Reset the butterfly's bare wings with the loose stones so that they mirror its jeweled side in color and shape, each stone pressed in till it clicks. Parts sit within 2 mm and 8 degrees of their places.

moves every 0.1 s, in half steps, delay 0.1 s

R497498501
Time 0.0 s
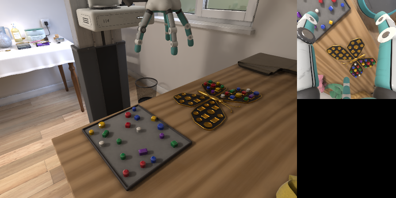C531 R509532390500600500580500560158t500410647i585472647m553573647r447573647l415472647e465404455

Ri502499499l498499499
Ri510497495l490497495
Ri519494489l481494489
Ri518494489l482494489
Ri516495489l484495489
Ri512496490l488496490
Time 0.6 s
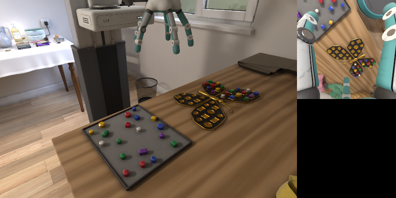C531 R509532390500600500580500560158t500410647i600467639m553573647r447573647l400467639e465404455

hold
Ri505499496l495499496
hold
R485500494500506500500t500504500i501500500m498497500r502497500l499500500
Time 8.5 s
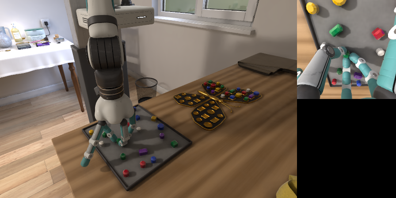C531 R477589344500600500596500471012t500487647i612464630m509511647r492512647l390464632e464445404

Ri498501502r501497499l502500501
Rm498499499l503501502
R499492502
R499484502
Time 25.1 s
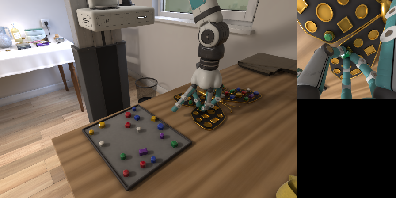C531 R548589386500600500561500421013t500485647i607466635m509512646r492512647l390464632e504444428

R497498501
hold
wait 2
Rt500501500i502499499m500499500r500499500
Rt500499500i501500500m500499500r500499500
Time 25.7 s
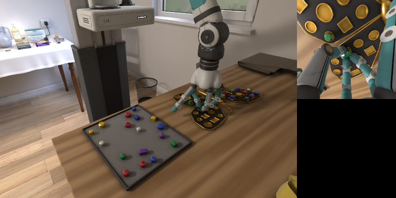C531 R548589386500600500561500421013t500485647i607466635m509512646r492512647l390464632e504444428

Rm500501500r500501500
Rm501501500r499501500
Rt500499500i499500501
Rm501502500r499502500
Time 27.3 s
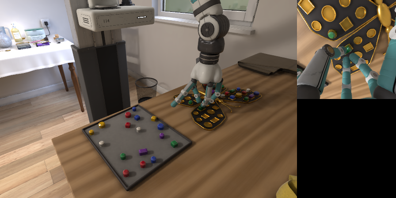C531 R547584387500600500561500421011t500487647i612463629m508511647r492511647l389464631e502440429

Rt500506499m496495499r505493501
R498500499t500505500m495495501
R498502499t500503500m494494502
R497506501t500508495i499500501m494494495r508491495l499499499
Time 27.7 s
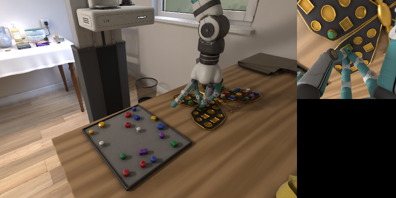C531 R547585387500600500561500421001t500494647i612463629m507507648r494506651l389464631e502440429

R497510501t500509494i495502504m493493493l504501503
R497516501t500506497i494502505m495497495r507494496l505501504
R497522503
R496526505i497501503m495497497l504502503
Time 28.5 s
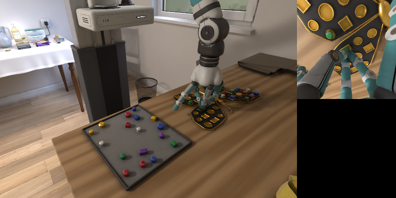C531 R548586386501600499561499421000t500495647i606466635m507506648r495505651l396466636e503442428

hold
R496504505t500505497i501500499m495496496r506494496l498499499
R492480503502502501500t500496499i503499497m500503498r501501499l496498497
R481464494502510501500t500485501i506498495m506512501r495510498l494498495
R464454482500518500500t500485501i507498494m507514501r492514497l495498495
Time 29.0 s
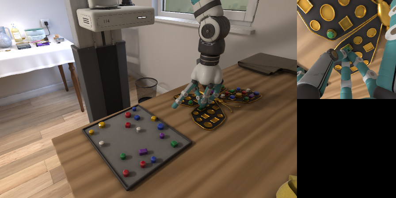C531 R547584386500600500560500420000t500492647i607465634m508507647r495504650l392465633e502441429

R444456469500526500500t500488500m505510500l496499496
R430460456500530500500t500494499r492511499
R424472449500532500500r496505500l497499498
R421484447500532500500
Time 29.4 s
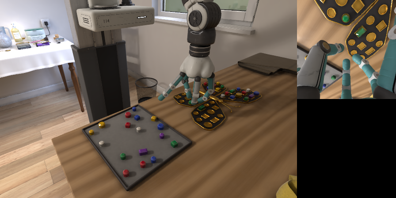C531 R535575378500600500543500410027t500478647i613463629m513518647r487517647l391465633e494434427

R421494447500532500500r500501499l496499496
R420498449500532500500
R424498453500532500500
R434498457499530502500
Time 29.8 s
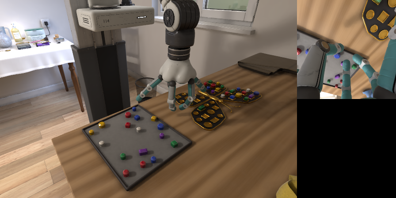C531 R518574367501600500520500402029t500478646i613463629m513518647r487518646l388464629e485432422

R449498467499526502500
R464500478500520500500
R479500488500510500500
hold
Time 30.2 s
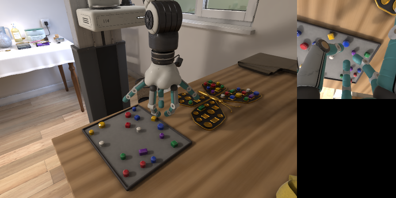C531 R508574360501600500502500400029t500478646i613463629m513518647r487518646l387463629e479433418

hold
hold
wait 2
R499498502
hold
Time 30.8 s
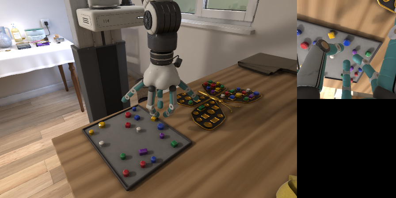C531 R508574360500600500502500400029t500478646i613463629m513518647r487518646l387463629e479433418

R499498502
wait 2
R499530502
R500558500500502500500
R500562500
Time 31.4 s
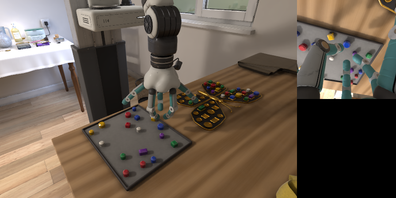C531 R508579360500600500502500400029t500478646i613463629m513518647r487518646l387463629e479434417

R499548502
R497532501
R497520501
hold
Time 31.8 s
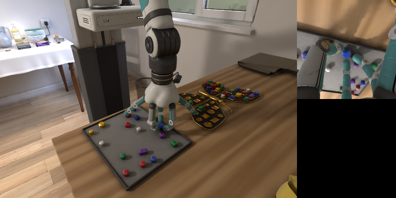C531 R508588360500600500501500400029t500478646i613463629m513518647r487518646l387463629e482442413

hold
Rt500502500m499498500r501499500
Rt500505500m497495500r502496500
hold
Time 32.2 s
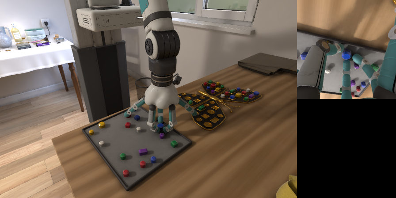C531 R508589360500600500501500400028t500478647i613463629m513518647r487518646l387463629e482443412

Rt500505500m496495499r503496500
Rt500505500m496495499r503496500
Rt500501500m499499500r503496500
Rt500502499i499500501m498498499r501499499l501500501
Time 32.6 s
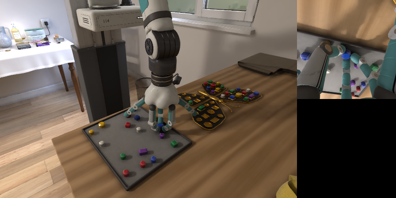C531 R508589360500600500501500400019t500483647i613463629m510514647r489514647l387463629e482443412

Ri497501503l503501503
Ri496501504l504501504
Ri496501504m499498499
hold
Ri499500500l501500500
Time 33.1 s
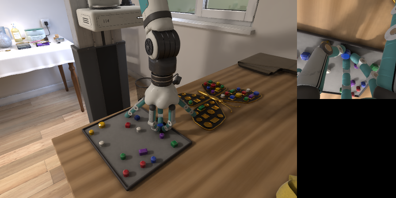C531 R508589360500600500501500400019t500483647i610464632m510513647r489515647l390464632e482443412

hold
hold
R499492502l501500501
R499484502
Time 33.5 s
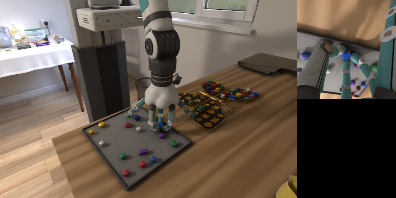C531 R508589360500600500501500400019t500483647i606465635m510513647r489515647l391465632e482443412

R497476501
R502474501
R521472503500506500500
R544470504500512500500
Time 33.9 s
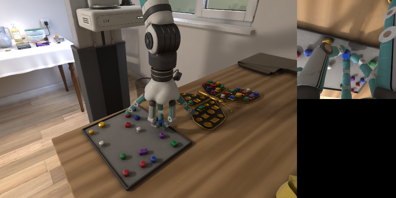C531 R508585360500600500501500400019t500483647i605466636m510513647r489515647l392465634e481440414

R569472507500514500500
R588478508500518500500
R597488508500520500500
R597500508500520500500
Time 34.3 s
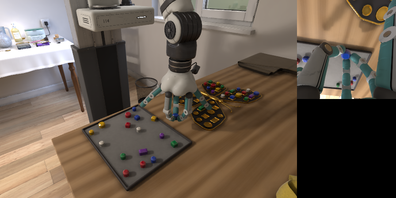C531 R523579361500600500490500400019t500483647i605466636m510513647r489515647l393465634e487439417

R588512508501518498500
R576520507499518497500
R555520505499516497500
R536518503500512500500
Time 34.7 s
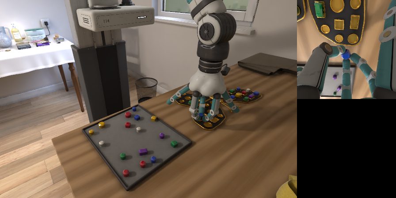C531 R542582363500600500476500403019t500483647i605466636m510513647r489515647l393465634e497447419

R517510501
R504502502499502497500
hold
R496498500
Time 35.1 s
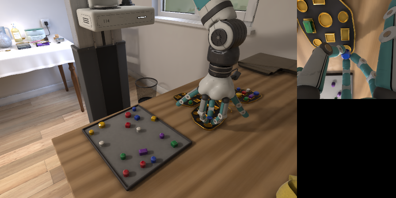C531 R548585363500600500470500404019t500483647i605466636m510513647r489515647l393465634e500451419

hold
hold
hold
R496498498
hold
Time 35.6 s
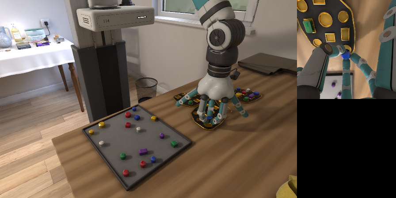C531 R547585363500600500470500404019t500483647i605466636m510513647r489515647l393465634e500450419

hold
hold
R497506501
R497514501
R497514501
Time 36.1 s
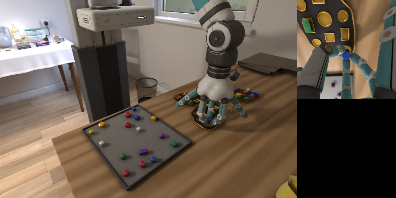C531 R547586363500600500470500404019t500483647i605466636m510513647r489515647l393465634e500451419

R497512501
R497508501
R497504501
R497500501500500500500
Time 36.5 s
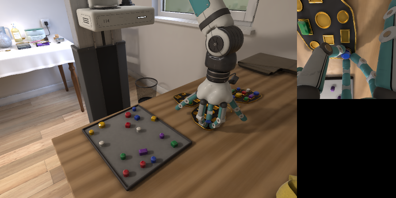C531 R547589363500600500470500404019t500483647i605466636m510513647r489515647l393465634e500453418

hold
hold
Rt500501499i502499498m499499499r500499500
Rt500499500i501500500m500499500r500499500
Rm500501500r500501500
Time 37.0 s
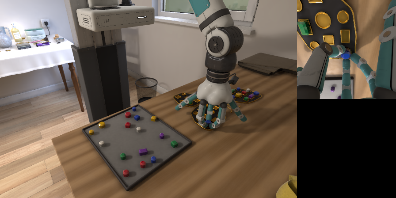C531 R547589363500600500470500404019t500482647i605466636m510514647r489515647l393465634e500453418

Rt500499500m501501500r500501500
Rt500499500r499502500
Rt500499500m501502500
Rt500496500m503504500r497503500l499500499
Ri504499497r498502500l497499498
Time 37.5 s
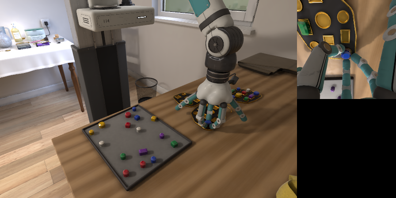C531 R547589363500600500470500404023t500481647i606466636m511515647r488516647l393465634e500453418

Rt500498500i505498495r499501500l496499496
Ri506498495l496499496
R497492501
R497480501m500500499
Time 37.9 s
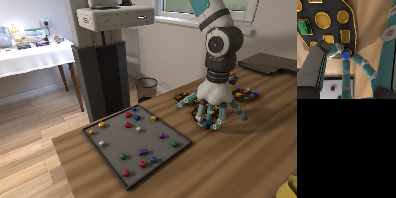C531 R547589363500600500470500404029t500478647i609464633m514518647r487518647l389464631e500453418

R497472501t500505499i503499497m497496499r503497500l498500499
R497476503t500506500m496495500r503496500
R497486503t500506500m497496500r504496500
Rt500505500m497496500r504495500
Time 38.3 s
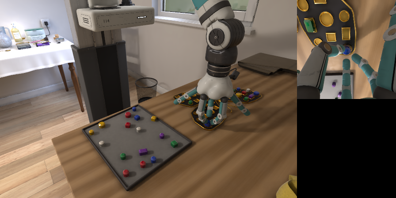C531 R547584363500600500470500404021t500482647i611464631m511515647r489515647l386463628e500450419

Rt500506500m496495500r503495500
R498500499t500506500r503495500
Rt500506500m496495500r504495500
R497500501t500506499m496495499r504495499
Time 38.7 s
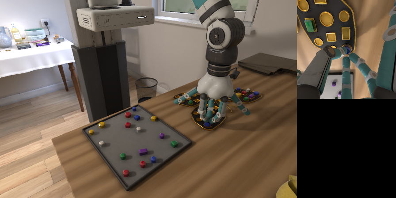C531 R547584363500600500470500404009t500489647i611464631m508511647r492510647l387464629e500450419

R497502501t500506500m496494500r505494501
R497506501t500504500m495494501r505494501
R498510499t500507496i501500499m494493495r506493495l501500501
R498516499t500517489i499501501m487485489r513484490l504501503
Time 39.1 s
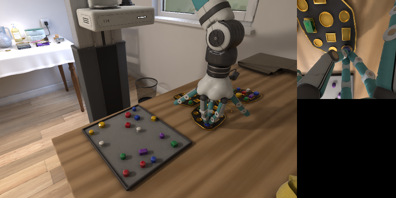C531 R547585363500600500470500404000t500494648i611464631m507506650r494506650l387464629e500451419

R497524503t500515491i495502505m489489491r511488492l507502507
R498528505t500507497i491503507m493494497r508494497
R499532506i495501504m494495496l506502505
Ri499500500l506502504
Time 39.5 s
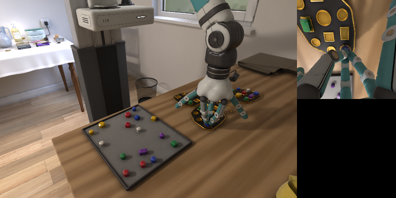C531 R547586362500600499470499405000t500494647i604467637m506505649r494502649l393466634e500452418

Rl503501502
Ri504499497l500499500
Ri506498495l497499498
R499520508t500505496i508497494m494496496r506497496l497499498
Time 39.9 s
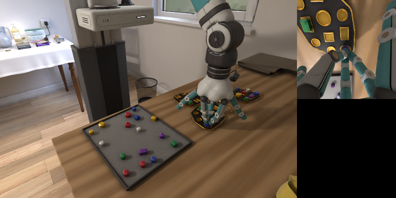C531 R547586362500600499470499405000t500494648i603467638m506505649r494502650l396466637e500452418

R499496508t500498498i506498494m499502498r502503498l496499496
R491476500502504501500t500490499i506498494m503508498r498508498l493498494
R475460487501514498500t500485502m507512501r495512499l493498494
R457454470501522498500t500489501i504499497m504509500r494513501
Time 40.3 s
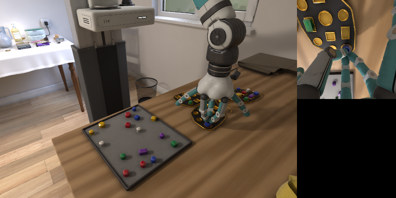C531 R546583362499600500468500405005t500489646i610464631m508508647r493506648l391465632e500450419

R439456455500528500500t500495500m503505500r496507499
R429466447500530500500
R425478443500530500500m500500499
R423488442500530500500
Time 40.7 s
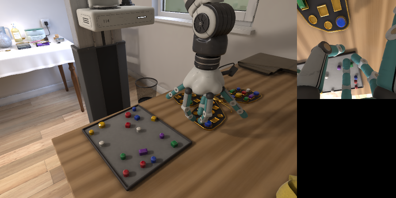C531 R533575352500600500449500414022t500481647i613463629m511515647r489515647l388464630e492445417

R423496442500530500500
R423500442500530500500
R424498440500530500500
R427498443500530500500
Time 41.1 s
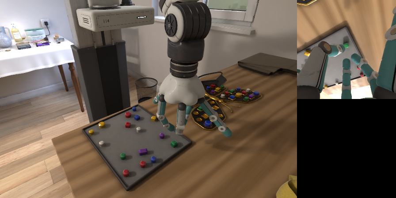C531 R517574339500600500431501428022t500481647i613463629m511515647r489515647l388464630e483446411

R432498450499532502500
R444498458497528501500
R459500469498522499500
R473500482500516500500
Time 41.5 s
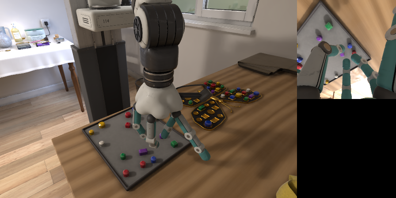C531 R504574329500600500417500445022t500481647i613463629m511515647r489515647l388464630e476449406

hold
hold
hold
hold
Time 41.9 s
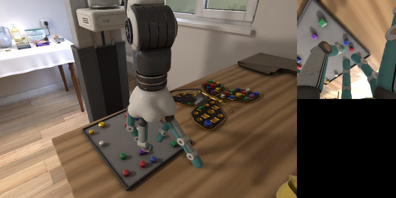C531 R501574327500600500414500449022t500481647i613463629m511515647r489515647l388464630e474451404

hold
R501498503
hold
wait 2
R499528502
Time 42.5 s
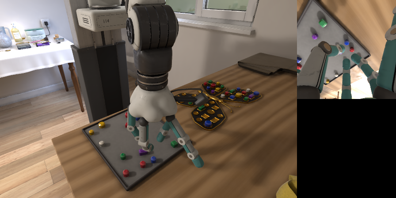C531 R502574327500600500414500449022t500481647i613463629m511515647r489515647l388464630e474451404

R502556501
R502564501
R500548500
R498532504
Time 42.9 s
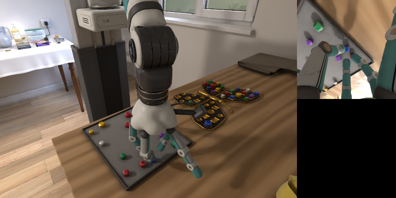C531 R502584327500600500414500449022t500481647i613463629m511515647r489515647l388464630e475457402

R499518502
R499508502
hold
hold
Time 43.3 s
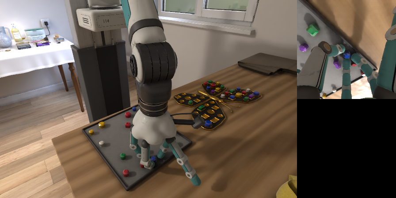C531 R502589327500600500414500449022t500481647i613463629m511515647r489515647l388464630e476461401

Rt500504500m498497500r502497500
Rt500505500m497496500r503496500
Rt500505500m497496500r503496500
Rt500505500m497495500r503495500
Rt500505500m497495500r504495500
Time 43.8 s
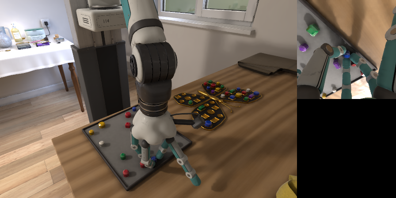C531 R502589327500600500414500449014t500485647i613463629m509512647r491512647l388464630e476461401

Rt500502499m498498499r502498499
Rt500502498i498500501l502500502
Ri498501502l503501503
Ri498501502m499499498r501499498l504501503
